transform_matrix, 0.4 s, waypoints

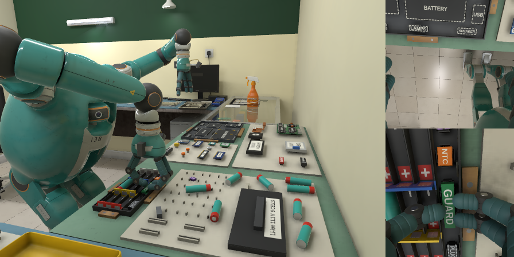R 465 -274 13, -4 -1 -100, 100 -1 -4, 7, tips 0 -13 130, 12 11 131, -12 11 131. L 367 313 203, 0 0 -100, 0 -100 0, 126, tips 0 75 145, 12 -74 147, -12 -74 147. Base. Camera 767 -859 327, -29 93 -24, 96 29 -2
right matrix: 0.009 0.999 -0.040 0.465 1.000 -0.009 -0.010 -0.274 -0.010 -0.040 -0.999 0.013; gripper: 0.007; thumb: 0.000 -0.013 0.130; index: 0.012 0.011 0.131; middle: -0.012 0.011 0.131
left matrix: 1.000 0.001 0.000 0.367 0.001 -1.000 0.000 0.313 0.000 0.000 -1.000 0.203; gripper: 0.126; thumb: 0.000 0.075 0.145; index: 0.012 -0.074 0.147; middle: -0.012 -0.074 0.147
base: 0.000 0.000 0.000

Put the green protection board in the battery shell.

right matrix: 0.009 0.999 -0.040 0.465 1.000 -0.009 -0.010 -0.274 -0.011 -0.040 -0.999 0.013; gripper: 0.015; thumb: 0.000 -0.018 0.130; index: 0.012 0.016 0.130; middle: -0.012 0.016 0.131
